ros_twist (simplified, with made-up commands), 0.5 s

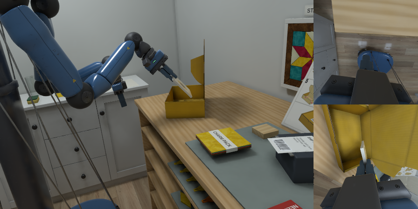R 572 6 172, 65 -14 -74, 73 -15 67, 8. L 346 225 13, 17 0 -99, 0 -100 0, 0. Base. Camera 340 -994 419, 14 93 -33, 98 -18 -10

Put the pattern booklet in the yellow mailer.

right_twist: {linear: {x: 0.118, y: 0.090, z: -0.005}, angular: {x: -0.01, y: 0.00, z: -0.28}}
right_gripper: {position: 0.000}
left_twist: {linear: {x: 0.000, y: 0.000, z: 0.000}, angular: {x: 0.00, y: 0.00, z: 0.00}}
left_gripper: {position: 0.000}
cmd_vel: {linear: {x: 0.000, y: 0.000}, angular: {z: 0.000}}
